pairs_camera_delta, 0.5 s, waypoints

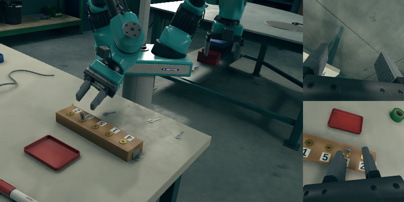R -169 -4 764, -50 76 -43, -85 -53 4, 34. L 242 -166 1005, -12 88 45, 99 14 -1, 94. Camera 1289, 12 -88 -45

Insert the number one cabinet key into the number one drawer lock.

R: position x=-28 y=-22 z=+56 rotation rx=+30.7 ry=-8.6 rz=-12.5
